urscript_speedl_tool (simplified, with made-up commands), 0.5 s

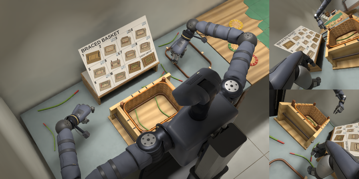R 259 1512 1125, 0 100 -1, -70 -1 -71, 34, tips 15 22 124, 24 71 125, 6 72 126, -10 41 66, -21 39 59. L -227 1449 717, 14 95 28, -46 31 -83, 22, tips 15 -21 124, 15 -73 125, 6 -43 74, -10 -41 66, -21 -39 59. Base. Camera 2410, 0 86 52, 100 0 0

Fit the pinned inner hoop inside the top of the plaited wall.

right: speedl(in_tool([-0.035, -0.056, 0.092, 0.00, 0.01, 0.30]), a=5)
right: rq_move(164)
right: set_thumb([0.000, 0.000, 0.000])
right: set_index([0.000, 0.000, 0.000])
right: set_middle([0.000, 0.000, 0.000])
right: set_ring([0.000, 0.000, 0.000])
right: set_little([0.000, 0.000, 0.000])
left: speedl(in_tool([0.000, 0.000, 0.000, 0.00, 0.00, 0.00]), a=5)
left: rq_move(195)
left: set_thumb([0.000, 0.000, 0.000])
left: set_index([0.000, 0.000, 0.000])
left: set_middle([0.000, 0.000, 0.000])
left: set_ring([0.000, 0.000, 0.000])
left: set_little([0.000, 0.000, 0.000])
set_base([0.000, 0.000, 0.000])
